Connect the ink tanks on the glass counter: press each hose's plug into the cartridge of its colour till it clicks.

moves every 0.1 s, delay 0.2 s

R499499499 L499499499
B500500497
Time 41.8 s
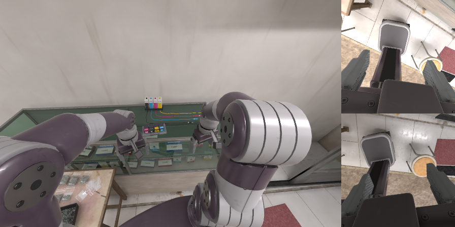C542 R539639334500600500591500541094e534541278 L462638321500600499592501540094e452545263 E477542

B501500490
L500500499 B503501481
B504501471
B505501461
B506501452
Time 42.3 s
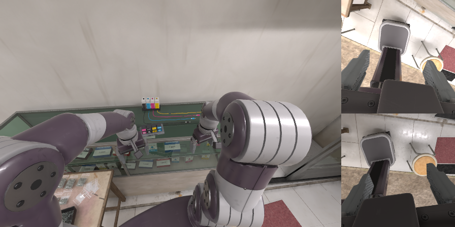C542 R538639334500600500591500541094e533541279 L462638321500600499592501540094e452545263 E477542

B508501444
B509501437
B510502430
B510502425
B510502421
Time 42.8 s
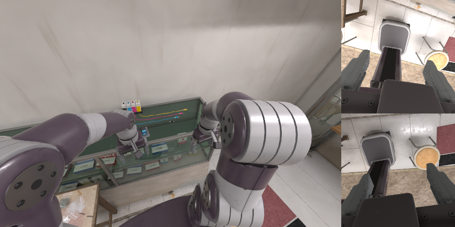C542 R539639334500600500591500541094e533541279 L462638321500600499592501540094e452545262 E477542

B511502419
B511502417
B511501417
B511501417
B511502419
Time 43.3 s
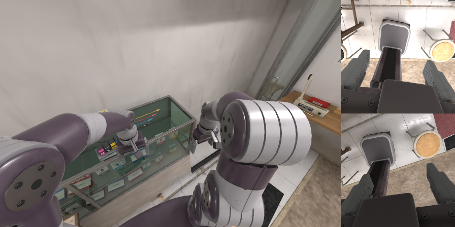C542 R539639334500600500591500540094e533541279 L463638321500600499592501540094e452545262 E477542

B511502423
B510502428
B509501433
B508501439
B507501447
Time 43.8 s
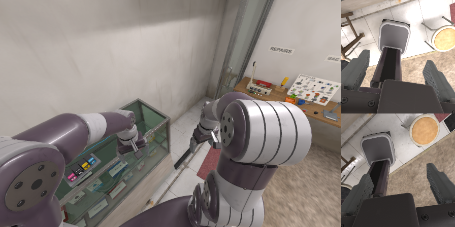C542 R539639334500600500591500540094e533541279 L463638321500600499592501540094e452545262 E477542

B506502456
B505501465
R499499498 B503501474
B502500484
L500499498 B501500493
